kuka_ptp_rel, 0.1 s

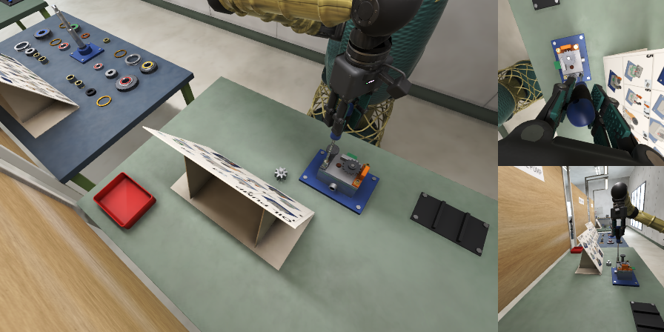R joints 122 26 88 87 -62 -103 -168, 722 -20 277, 0 1 -100, 78 -63 0, 31. Torso joints 408. Base. Camera 1113 -21 674, -44 -29 -85, -43 90 -8

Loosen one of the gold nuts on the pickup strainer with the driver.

PTP_REL {A1 0.48, A2 -0.30, A3 -0.02, A4 -0.73, A5 0.40, A6 -0.46, A7 0.08}
GRIP(0.2)
